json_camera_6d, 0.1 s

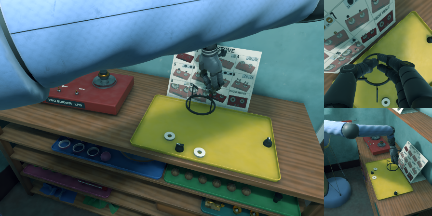R 218 -92 978, 19 69 70, 48 56 -67, 0, tips 0 -11 176, 15 9 177, -15 10 178. Base. Camera 677, 5 -79 -61
{"arm": {"position": [0.218, -0.092, 0.978], "rotation": [0.856, -0.465, 0.226, 0.483, 0.561, -0.673], "gripper": 0.000, "thumb": [0.000, -0.011, 0.176], "index": [0.015, 0.009, 0.177], "middle": [-0.015, 0.010, 0.178]}, "base": [0.000, 0.000, 0.000]}

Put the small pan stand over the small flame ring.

{"arm": {"position": [0.172, -0.106, 0.989], "rotation": [0.852, -0.467, 0.239, 0.491, 0.550, -0.676], "gripper": 0.000, "thumb": [0.000, 0.011, 0.165], "index": [0.015, -0.006, 0.171], "middle": [-0.015, -0.006, 0.171]}, "base": [0.000, 0.000, 0.000]}
